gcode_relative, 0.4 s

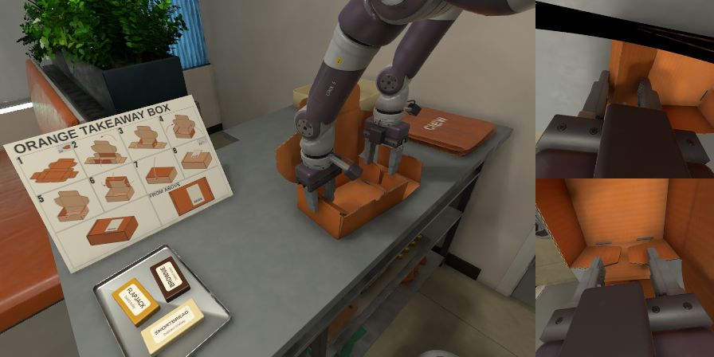R 475 -114 84, -1 -1 -100, 100 -8 -1, 61. L 510 89 59, 2 -15 -99, -15 -98 15, 42. Base. Camera 174 531 498, 64 -53 -56, -67 -74 -7

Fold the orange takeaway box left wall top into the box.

T1 G91 G1 X0.0 Y0.0 Z0.0 A0.0 B0.0 C0.0 S63.0
T2 G91 G1 X1.8 Y7.0 Z-10.1 A11.5 B-6.3 C-0.6 S31.8
